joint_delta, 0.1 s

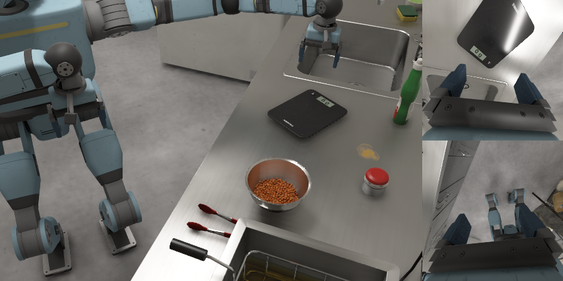R joints 104 5 -85 90 -76 96 -94, 503 90 261, 0 0 -100, 0 -100 0, 94. L joints -50 81 68 80 86 -105 -57, 387 831 186, 4 -7 -100, -64 -77 2, 94. Torso joints 278. Camera 1401 62 956, -69 28 -67, 38 92 -1

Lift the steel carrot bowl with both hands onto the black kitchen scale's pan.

L503513484436505515365500
